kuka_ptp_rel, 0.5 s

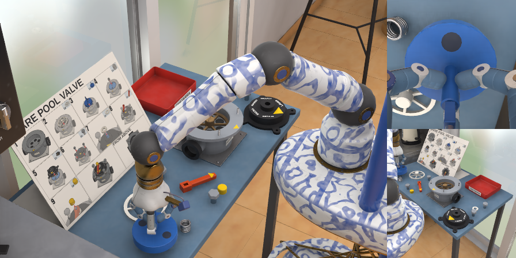R joints -57 46 -2 74 1 60 -4, 378 464 72, 0 -2 -100, 51 86 -1, 10, tips 0 -15 132, 11 6 132, -10 6 133. Torso joints 489. Base. Camera -188 1262 1195, 38 -66 -64, -87 -49 0

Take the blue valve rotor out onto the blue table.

PTP_REL {A1 -0.64, A2 3.45, A3 0.21, A4 -1.77, A5 -0.10, A6 -1.66, A7 0.88}
GRIP(13.9)
SET_thumb({thumb_x 0.0, thumb_y -11.2, thumb_z 6.0})
SET_index({index_x 12.4, index_y 8.2, index_z 8.8})
SET_middle({middle_x -13.4, middle_y 9.1, middle_z 9.1})
